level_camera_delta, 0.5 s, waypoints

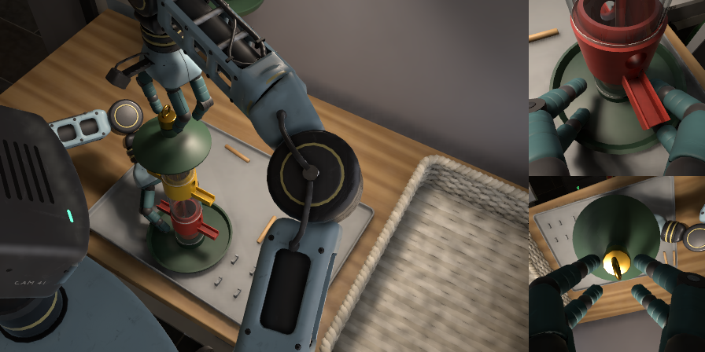R -122 602 558, -1 100 0, -68 0 73, 33, tips 19 -24 131, 19 25 131, -19 24 131, -19 -24 131. L -159 934 578, 46 64 -61, -80 0 -61, 60, tips 19 38 131, 19 -38 131, -19 -38 131, -19 38 131. Base. Camera 970, 1 81 59, 100 -1 0

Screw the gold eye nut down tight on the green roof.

R478501505501351501501t500500500i500500500m500500500r500500500 L500506499500500500501t500500500i500500500m500503500r500497500 B500500500
